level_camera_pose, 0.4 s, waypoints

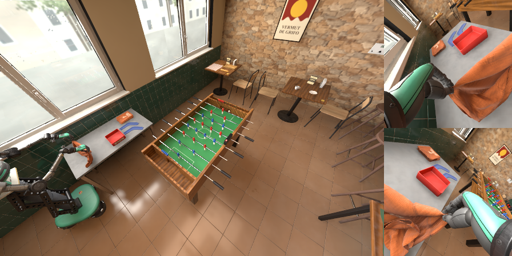R -1293 1215 802, 6 99 10, 51 -12 85, 0, tips 16 41 124, 23 53 126, 5 49 126, -13 47 121, -28 49 109. L -1606 1230 980, 7 99 8, -66 11 -74, 0, tips 15 -38 126, 22 -52 126, 9 -52 126, -13 -47 121, -28 -49 109. Base. Camera 1436, -4 74 67, 100 6 0
R177804450506599510551488585000t500500500i500500500m500500500r500500500l500500500 L098807495507599508434511426000t500500500i500500500m500500500r500500500l500500500 B500500500

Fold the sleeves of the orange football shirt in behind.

R174790447507599510551488585000t505539477i495474487m500487492 L097796496507599508434511426000t506454474i497526487m496514493 B500499500
